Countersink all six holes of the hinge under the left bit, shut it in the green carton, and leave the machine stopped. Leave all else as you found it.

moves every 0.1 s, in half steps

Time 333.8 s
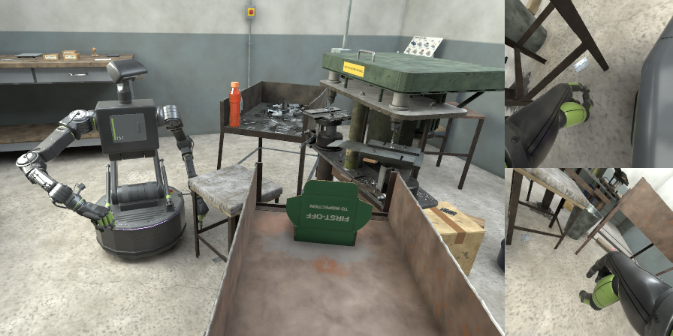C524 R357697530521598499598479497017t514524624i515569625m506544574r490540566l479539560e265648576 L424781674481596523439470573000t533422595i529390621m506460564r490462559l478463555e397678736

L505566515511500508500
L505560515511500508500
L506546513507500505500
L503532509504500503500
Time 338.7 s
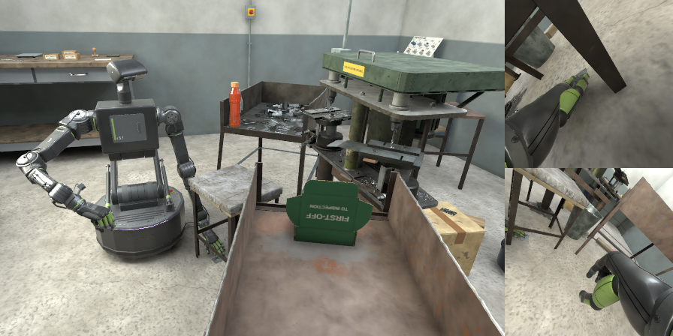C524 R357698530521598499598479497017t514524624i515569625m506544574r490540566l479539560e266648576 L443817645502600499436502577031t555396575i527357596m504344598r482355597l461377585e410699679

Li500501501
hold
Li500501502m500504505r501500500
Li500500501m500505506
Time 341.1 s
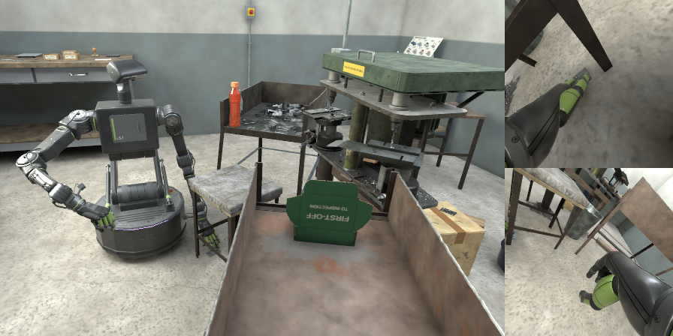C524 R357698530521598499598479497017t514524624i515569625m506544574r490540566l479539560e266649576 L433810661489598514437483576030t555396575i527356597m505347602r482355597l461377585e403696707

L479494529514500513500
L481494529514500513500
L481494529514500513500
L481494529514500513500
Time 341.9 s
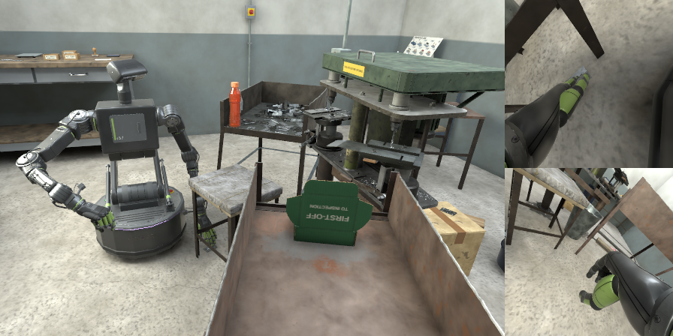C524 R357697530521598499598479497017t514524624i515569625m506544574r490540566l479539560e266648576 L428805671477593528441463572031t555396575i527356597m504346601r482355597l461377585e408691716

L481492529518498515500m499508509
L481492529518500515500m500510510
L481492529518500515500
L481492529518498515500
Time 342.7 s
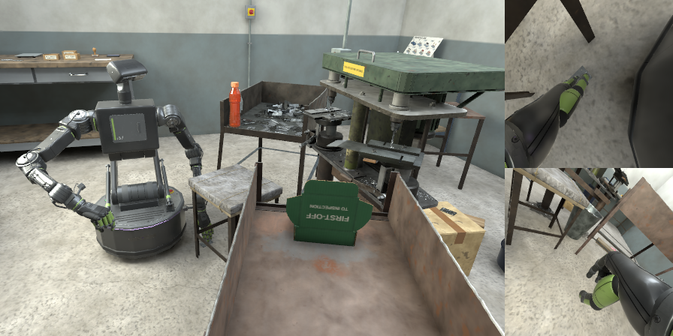C524 R357698531521598499598479497017t514524624i515569625m506544574r490540566l479539560e265649576 L422799680464583544447444563030t555396575i527356597m505347603r482355597l461377585e414687721

L479492529519500518500m500508508
L479492527517500517500m499508508
L481494527518498515500
L481496525516498513500
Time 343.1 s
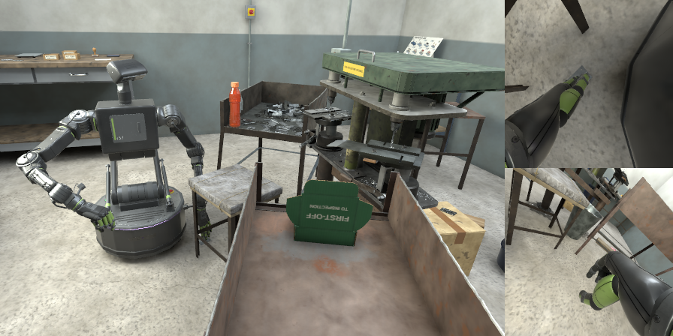C524 R357698531521598499598479497017t514524624i515569625m506544574r490540566l479539560e265649576 L419796684458576550451435558030t555396575i527356597m504347603r482355597l461377585e416685722

L487498518512500510500
hold
Lm500507507
hold
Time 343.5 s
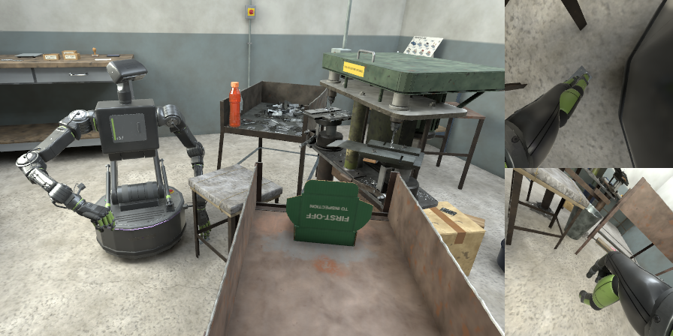C524 R357698531521598499598479497017t514524624i515569625m506544574r490540566l479539560e265649576 L418796685458574552452433557029t555396575i527356597m504348603r482355597l461377585e417685722

Lm500506507
hold
L495502507m500505506
L495488507
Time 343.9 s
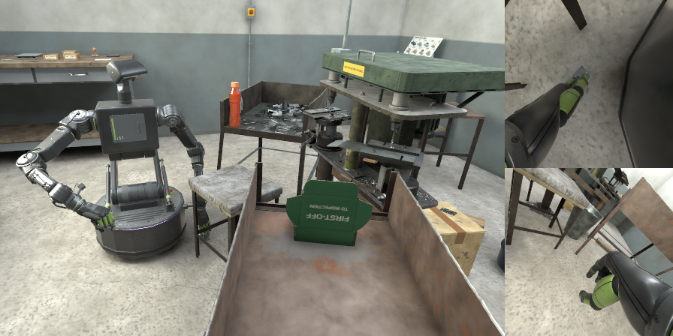C524 R357698531521598499598479497017t514524624i515569625m506544574r490540566l479539560e265649576 L418795685457574552452433557029t555396575i527356597m504348604r482355597l461377585e417685722

L495474507m500507507
L498472500501506504500m500501500
L503476494496512501500m500497496
L505484493492520499500m500494493
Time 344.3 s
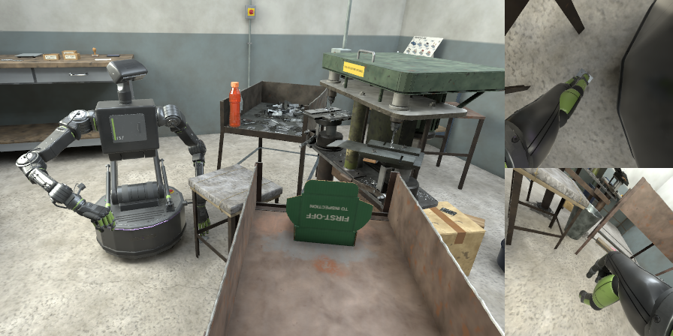C524 R357698531521598499598479497017t514524624i515569625m506544574r490540566l479539560e265649576 L418790686460574554457433560028t555396575i527356597m504351607r482355597l461377585e419682725

L506490491487526496500m500495494
L508492489485530495500
L510492492485532495500
L510492492483534495500
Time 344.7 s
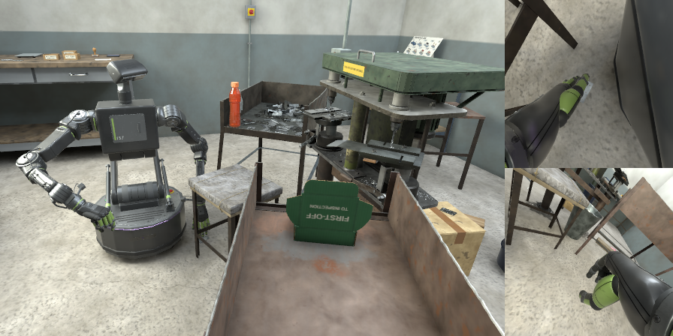C524 R357698531521598499598479497017t514524624i515569625m506544574r490540566l479539560e265649576 L421789683475582552470443576030t555396575i527356597m504347602r482355597l461377585e422679727

L510494492483534495500
L510494492483532495500
L510494492483532495500
L510496492483532495500
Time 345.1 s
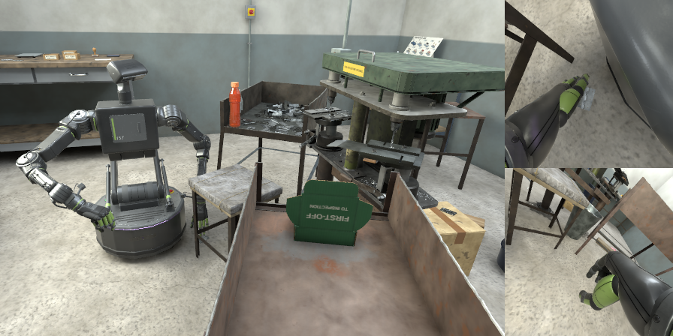C524 R357698531521598499598479497017t514524624i515569625m506544574r490540566l479539560e265649576 L424788681491589545489454588030t555396575i527356597m504347602r482355597l461377585e427676728

L508498491483532495500
L510498492483534495500
L510498492484534497500l500500501
L510500492486532502500
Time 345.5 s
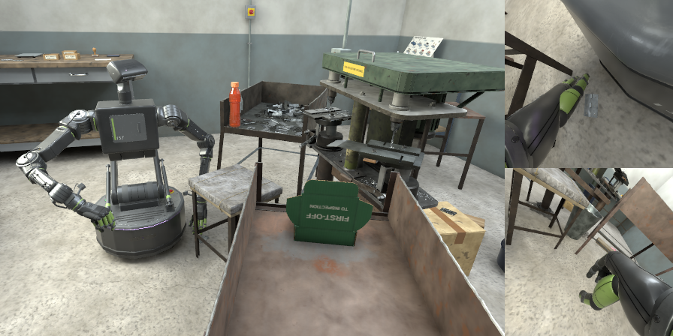C524 R357698531521598499598479497017t514524624i515569625m506544574r490540566l479539560e265649576 L426788679503594534511466593030t555396575i527356597m504347602r482355597l460377585e433673727

L510500492485532505500
L512502492486534508500
L513502494488534508500
L515502495488532508500
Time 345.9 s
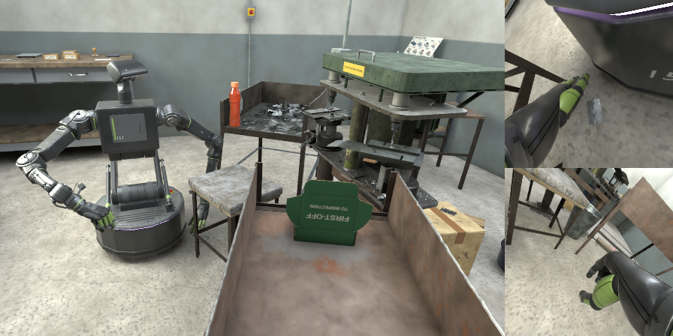C524 R357698531521598499598479497017t514524624i515569625m506544574r490540566l479539560e265649576 L428789676506597522537477590030t555396575i526356597m504347602r482355597l461377586e447669716

L513502496488532508500
L513504496488532508500
L511504496488532508500
L511504496488534508500
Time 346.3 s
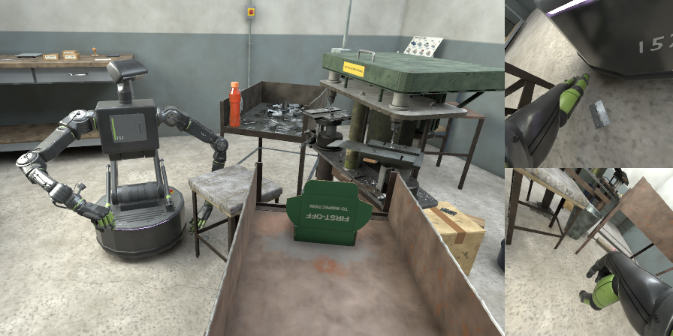C524 R357698530521598499598479497017t514524624i515569625m506544574r490540566l479539560e265648576 L432791673505599511559488580030t555396575i526356597m504347602r482355597l461377586e456667701

L509506495488534508500
L507506495490532508500
L507504495491528507500
L507502495493522505500
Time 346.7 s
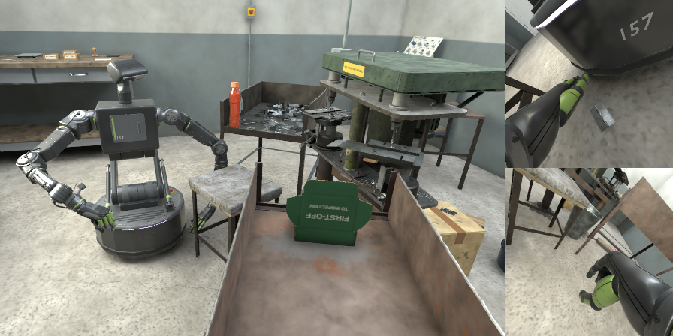C524 R357698530521598499598479497017t514524624i515569625m506544574r490540566l479539560e265648576 L433792671501600502576498565030t555396575i526356597m504347602r482355597l461377586e457669692

L505502497495514503500
L502502498498508502500
hold
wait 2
Lt502501500i500502501
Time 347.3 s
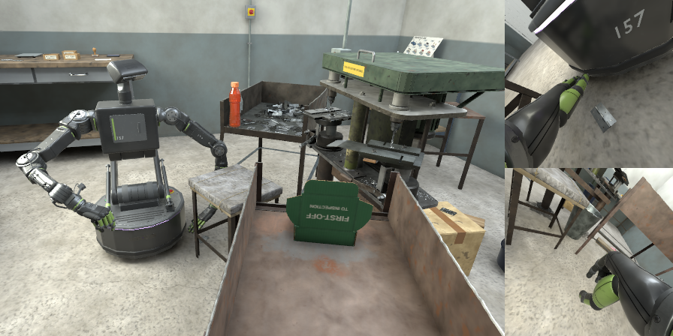C524 R357698530521598499598479497017t514524624i515569625m506544574r490540566l479539560e265649576 L434792671500600500579500561030t555396575i526356597m504347602r482355597l461377586e456670690

Lt518516510i499509510m501505506r501506507l500501501
Lt522544528i499520518m501519516r502542523l501518513
Lt503573544i498528522m502535521r506588509l510559515
Lt461590542i498528518m501538517r507593470l517579488
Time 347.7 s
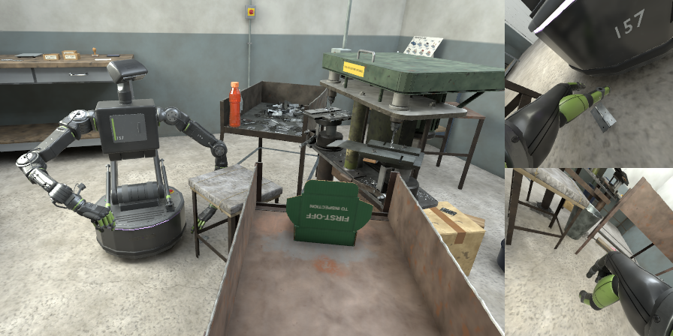C524 R357698530521598499598479497017t514524624i515569625m506544574r490540566l479539560e265649576 L434792671500600500579500561058t573450610i525380617m506374621r486422618l467417604e456670690

Lt441576523i498519510m501525508r505559449l515560463
Lt452544506m500513502r502519462l512525460
L500498500t476521497
Lt491508497r500501494l501501494
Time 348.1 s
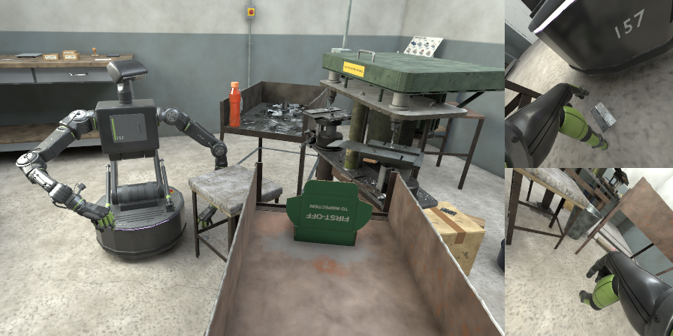C524 R357698530521598499598479497017t514524624i515569625m506544574r490540566l479539560e265649576 L434792671500600500579500561096t518510624i523394624m506393625r490460570l478461561e456670690

L498498498l501500498
L497498495 B499502500
L493498493l500500499 B498505500
L487500492 B497507500
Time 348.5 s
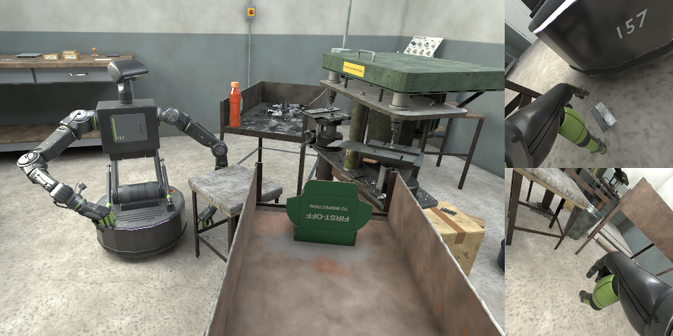C524 R358698531521598499598479497017t514524624i515569625m506544574r490540566l479539560e266649576 L434792671500600500579499561096t515512622i523394624m506393625r490460566l479461560e457670691

L482500487 B497509500
L480498484 B496511500
L481498482 B495513500
L479498482 B495514500
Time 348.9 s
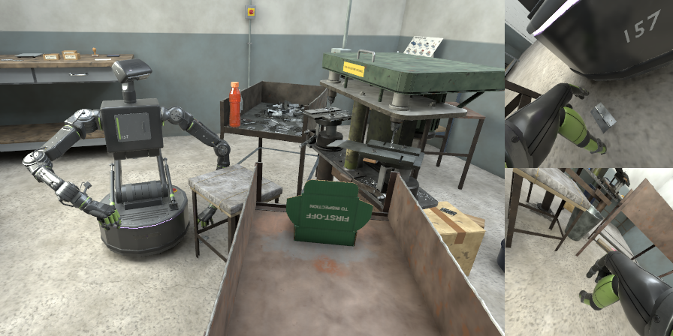C524 R362698535521598499598479497017t514524624i515569625m506544574r490540566l479539560e270649579 L434792671500600500579500561096t515512622i523394624m506393625r490460566l478461560e460670693

L479498480 B495514500
L477498480 B495514500
L477498480 B495514500
L479498482 B495513500
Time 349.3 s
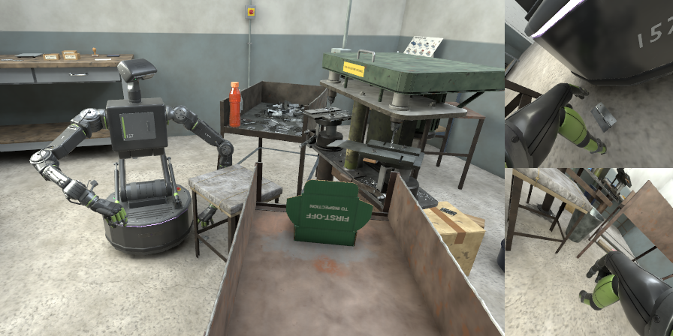C524 R367698539521598499598479497017t514524624i515569625m506544574r490540566l479539560e275649584 L434792671500600500579500561096t515512622i523394624m506393625r490460566l478461560e465671696

L482498485 B496511500
L484500487 B497509500
L488498490 B497507500
L491498492 B498505500
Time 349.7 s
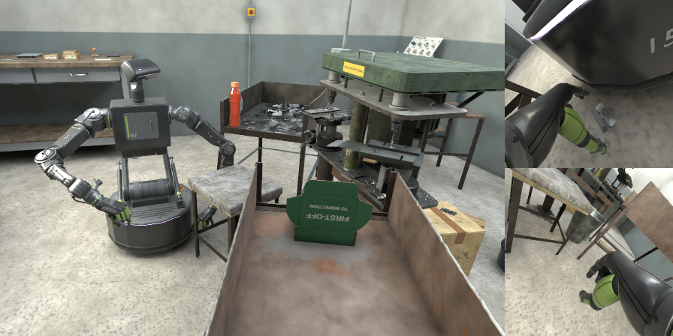C524 R370698541521598499598479497017t514524624i515569625m506544574r490540566l479539560e278649586 L434792671500600500579500561096t515512622i523394624m506393625r490460566l478461560e468672698

B499503500
hold
hold
L500498500
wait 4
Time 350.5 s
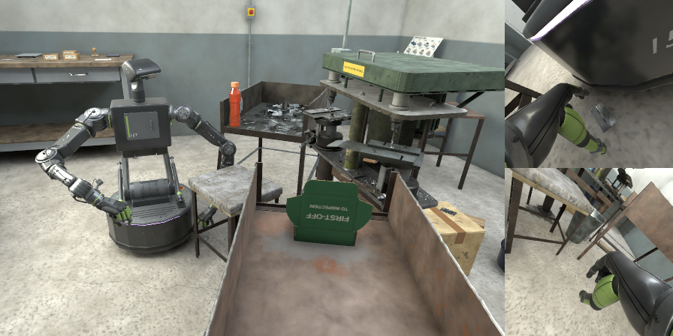C524 R371698542521598499598479497017t514524624i515569625m506544574r490540566l479539560e279649587 L434792671500600500579500561096t515512622i523394624m506393625r490460566l478461560e468672698

hold
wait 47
L496510497500496500500t500494502i500501500m500502500
L495522495500490500500t500489503i500503501m500504501r500499499l501500499
L491532492498486502500t500496501i500504501m500505500l501500500
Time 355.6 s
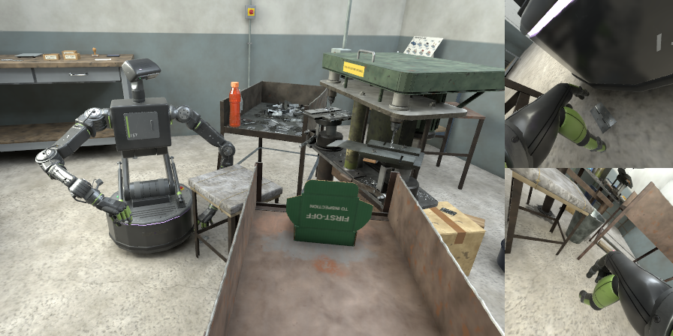C524 R371698542521598499598479497017t514524624i515569625m506544574r490540566l479539560e279649587 L433795670500600500577500564096t515508624i523395624m506395625r490460566l478461560e466674698

L490538490498484502500i500504501
L488540490498482502500t500503500
L490536490498482500500
L493530493498486500500
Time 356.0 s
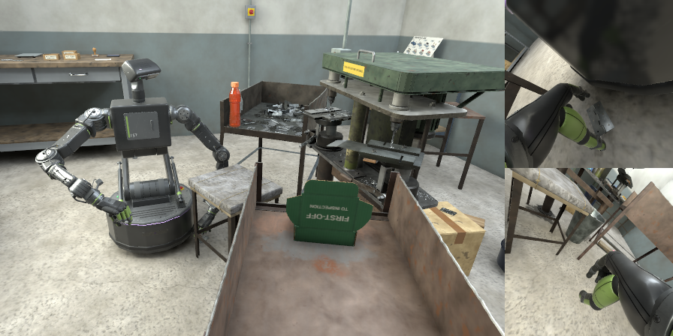C524 R371698542521598499598479497017t514524624i515569625m506544574r490540566l479539560e279649587 L431803668499600499568502573094t515508624i523399625m506398625r490459566l479461560e457683698

L495522495500490500500
hold
L498502500
hold
hold
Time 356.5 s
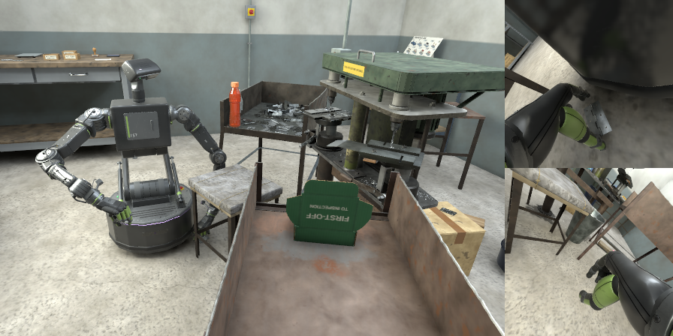C524 R371698542521598499598479497017t514524624i515569625m506544574r490540566l479539560e279649587 L430806668499600499565502576094t515508624i523399625m506398625r490459566l479461560e454685698

L500504500
L500510500
L500512498
L502512498500500498500
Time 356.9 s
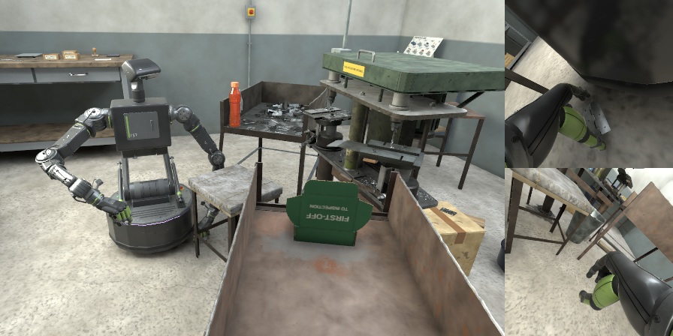C524 R371698542521598499598479497017t514524624i515569625m506544574r490540566l479539560e279649587 L430808668499600499564502576094t515507624i523399625m506398625r490459566l479461560e451687696

L500512500
L500512502
hold
L502506502
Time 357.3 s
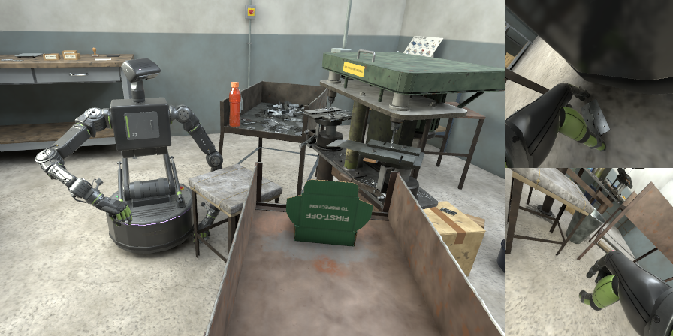C524 R370698542521598499598479497017t514524624i515569625m506544574r490540566l479539560e279648587 L430810667499600499564502576094t515508624i523399625m506399624r490459566l479461560e449689696

Lm501500501
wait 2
L500502502t499498500
L500500502t499494500i500505500m500506501
hold
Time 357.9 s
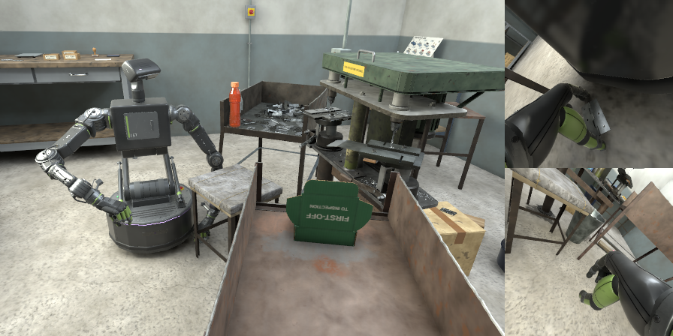C524 R371698542521598499598479497017t514524624i515569625m506544574r490540566l479539560e279649587 L430810667499600499564501577093t515508624i523401626m507399625r490459566l479461560e449688696

Lt500494500m500506500
Lt500493501i501504500
L500500500t500492501i501504500m500506500
L500500500502500500500t500492501i500504500m500506501
Li500504500m500506501
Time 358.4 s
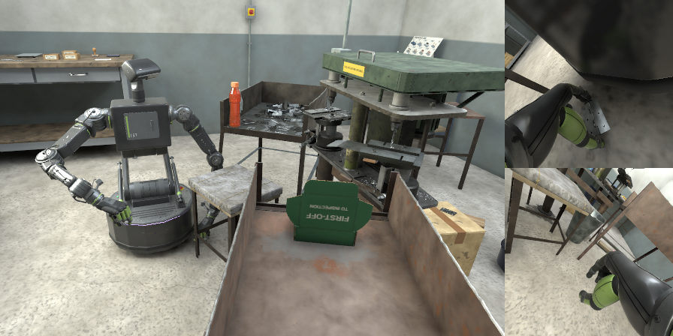C524 R371698542521598499598479497017t514524624i515569625m506544574r490540566l479539560e279649587 L430810668499600499564501576082t515503624i524408626m507404625r490459566l479461560e450688696

Lt500493501i500504500m500506501
Lt500494500i500504500m500505500
Li500504500
Lt500499500i500504500m500505500
Li500499500m500505500
Li500499500m500505500
L500502502m500505500
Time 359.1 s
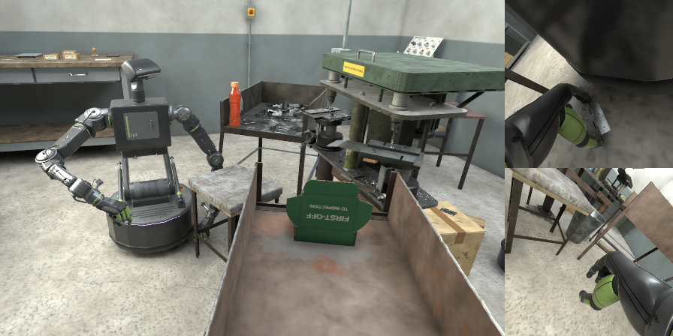C524 R370698542521598499598479497017t514524624i515569625m506544574r490540566l479539560e279649587 L430810667499600499564501576075t515501624i524412626m507409625r490459566l479461560e450688695

Lm500505500
Lm500505500
hold
Lm500505500
hold
Lm500505501
hold
Lm500505500
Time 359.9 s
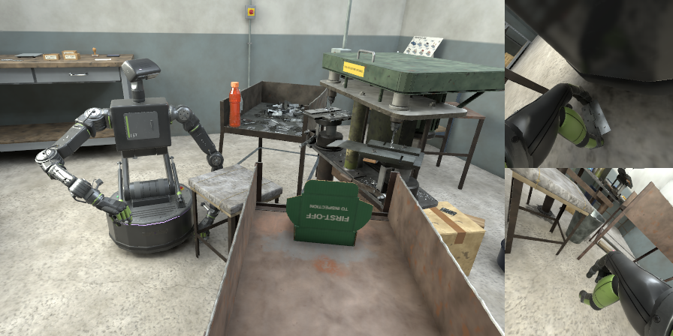C524 R370698542521598499598479497017t514524624i515569625m506544574r490540566l479539560e279649587 L430809667499600499565501576074t515501624i524412626m507413625r490459566l479461560e450688695

hold
Lt500494501i500501500m500502500
Lt501490501i500503500m499503500r500500498l500500498
Lr500500497
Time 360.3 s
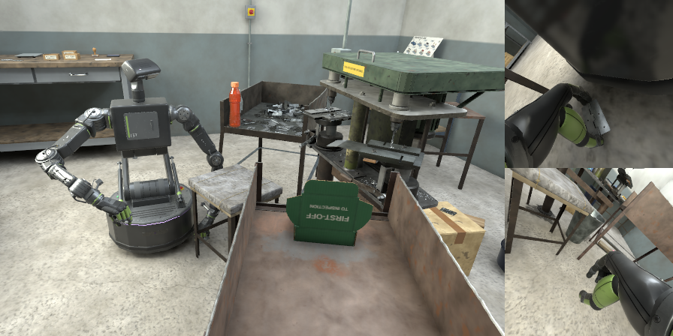C524 R370698542521598499598479497017t514524624i515569625m506544574r490540566l479539560e279649587 L430809667499600499565501576072t515500624i524413625m507413625r490459565l479461559e450688696

Lm499504500l500500497
Li500503500m500505500r500500497
hold
Lr500499498l500499499
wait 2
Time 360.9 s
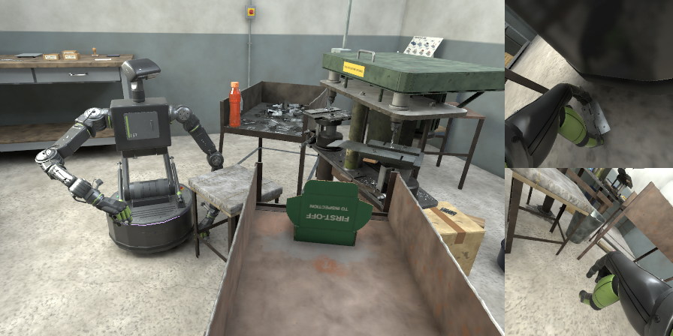C524 R370698542521598499598479497017t514524624i515569625m506544574r490540566l479539560e279649587 L430809667499600499565501576071t515500624i524414625m507413625r490459561l478460556e450688696

L500496502
L500490502
L500484502
L500482500t500493500i499503500m500504499l501500499
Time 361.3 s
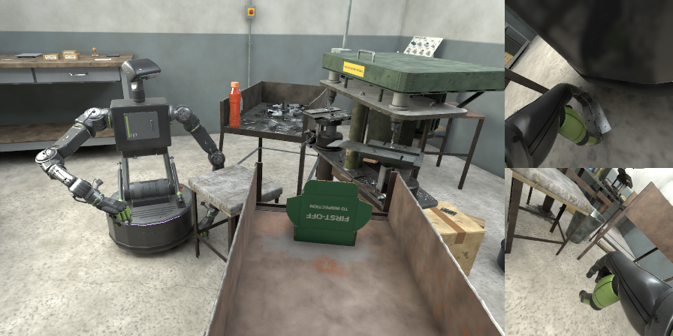C524 R371698542521598499598479497017t514524624i515569625m506544574r490540566l479539560e279649587 L430808668499600500564501576064t515495625i524416625m506416625r490459561l478460556e452686697

L500482500t500493500i500504500m500504500
L500484500t500492500i500505500m500505500r500500499
L500484500t500498500i500504500r500501505l500501505
L500488500t499497499i500505500m500505500
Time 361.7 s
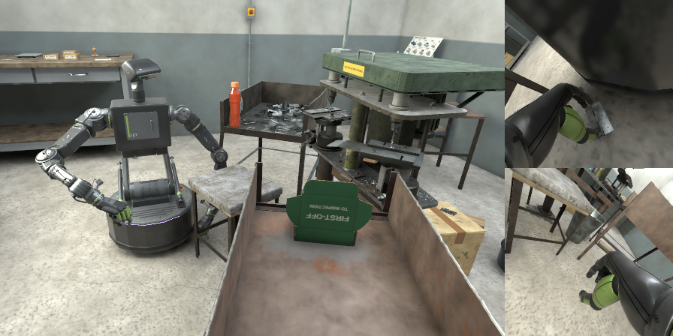C524 R371698542521598499598479497017t514524624i515569625m506544574r490540566l479539560e279649587 L430804668499600500565501576049t516486625i524421625m506423625r490459561l479460556e456683699

Lt499497499i500505500m500505500
Lt500496500i500505500m500505500r500500502
Lt500496500i500505500m500505500
Lt500496500i500505500m500505500
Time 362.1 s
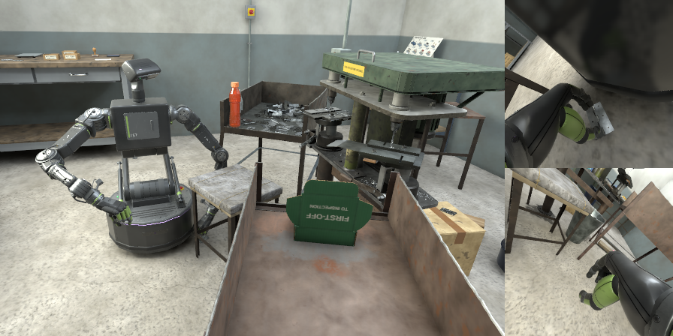C524 R371698542521598499598479497017t514524624i515569625m506544574r490540566l479539560e279649587 L430804668499600500565501576040t515482624i524427625m506429625r490460566l478461560e457683699

Lt500495500i500505500m500505500
Lt500496500i500505500m500505500
Lt500496500i500505500m500505500
Lt500496500i500505500m500505500
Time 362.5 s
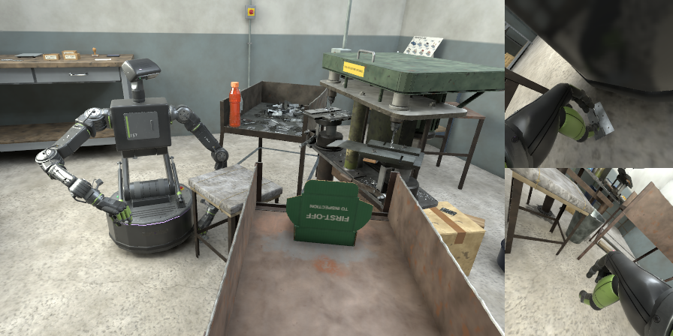C524 R371698542521598499598479497017t514524624i515569625m506544574r490540566l479539560e279649587 L430804668499600500565501576029t515477624i524433626m506435625r490460566l478461560e457683699

Lt500495500i500505500m500505500
Lt500495500i500506500m500505500
Lt500495500i500506500m500505500
Lt500495500i500506500m500505500
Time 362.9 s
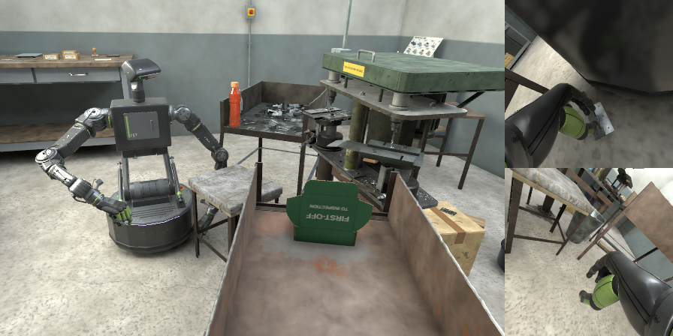C524 R371698542521598499598479497017t514524624i515569625m506544574r490540566l479539560e279649587 L430804668499600500565501576017t515472624i524440626m506441625r490460566l478461560e457683699

Lt500495500i500506500m500505500
Lt500495500i500506500m500505500
Lt500495500i500506500m500505500
Lt500495500m500504500
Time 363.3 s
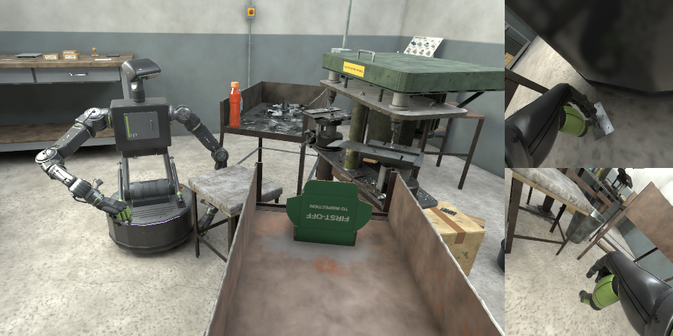C524 R371698542521598499598479497017t514524624i515569625m506544574r490540566l479539560e279649587 L430804668499600500565501576004t515466624i524447626m506447625r490460566l478461560e457683699

Lt500495500
Lt500495500 B496493500
Lt500495500 B489480500
Lt500498499i500501499m500501499 B482466500
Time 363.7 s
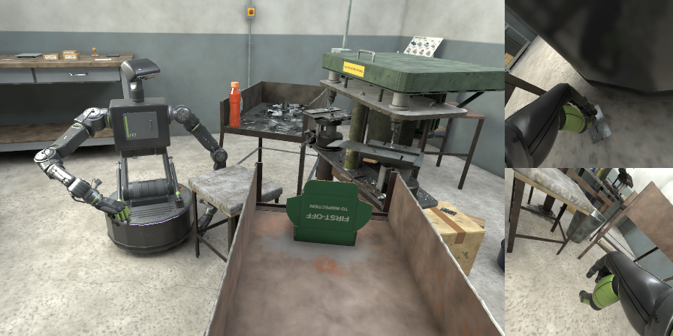C524 R367698542520598499598480497017t514524624i515569625m506544574r490540566l479539560e275649588 L426804668499600500565501576000t515460625i524449626m506449625r490460566l478461560e453683700

Lt500493497i499504498m500503498r500500499l500500499 B477459500
Lt501488495i498506497m499506497r500500497l501500497 B478460500
B482468500
Lt500497500i500502500m500501500r500500497l501499497 B490481500
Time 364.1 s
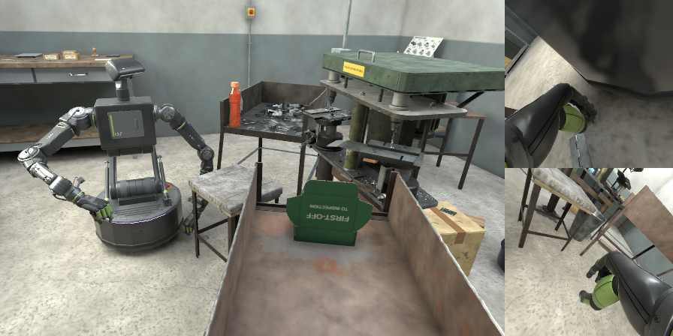C524 R348697546521598499598479497017t514524624i515569625m506544574r490540566l479539560e257649591 L408804672500600500565501576000t515458623i523450625m506451624r490460564l479461558e434683703

Lt500498500r500500497l501500497
Lr500500497l500500498
Li499502499r500499498l500499498
Ll500499499
